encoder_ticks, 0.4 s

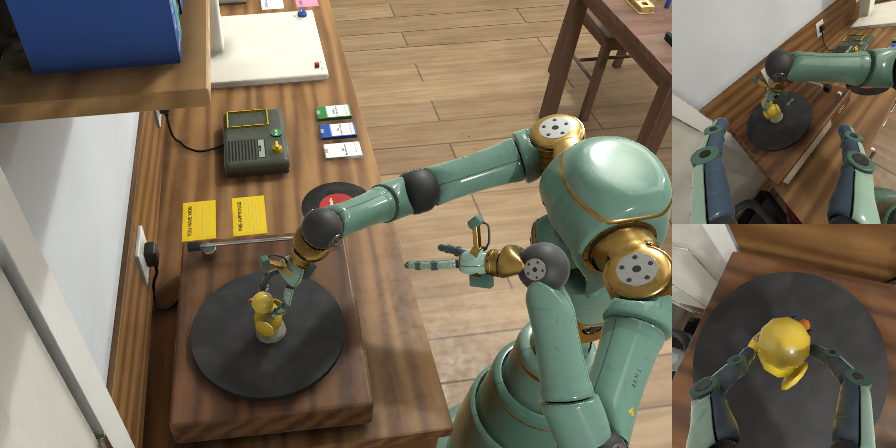R joints 75 3 -49 58 36 -75 112, 601 12 166, 59 19 -79, 30 -95 0, 42, tips 0 -28 96, 0 24 96. L joints 64 54 -22 143 -110 76 -78, 357 99 342, 72 -57 -38, -69 -61 -39, 83, tips 0 50 96, 0 -49 97. Torso joints 398. Camera 581 717 1053, -10 -70 -71, -99 14 0
2900,2081,1496,2706,2455,1197,3324,42,0,-28,96,0,24,96,2772,2667,1801,3671,801,2916,1159,83,0,50,96,0,-49,97,398

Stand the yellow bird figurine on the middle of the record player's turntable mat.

2898,2084,1496,2713,2454,1193,3326,52,0,-33,96,0,31,96,2772,2669,1803,3673,802,2916,1161,83,0,50,96,0,-49,97,399
